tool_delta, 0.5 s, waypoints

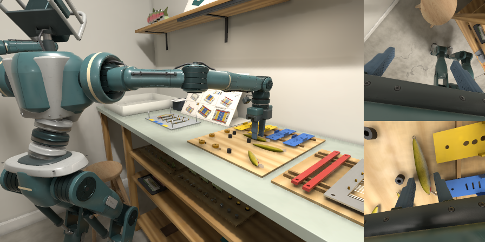R 306 296 787, 0 100 1, 80 0 60, 36. L -738 92 1212, 0 100 0, 96 0 -29, 110. Base. Camera 327, -1 28 96, 100 3 0

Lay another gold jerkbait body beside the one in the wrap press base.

R500500509500499500482 L500500500 B500500500
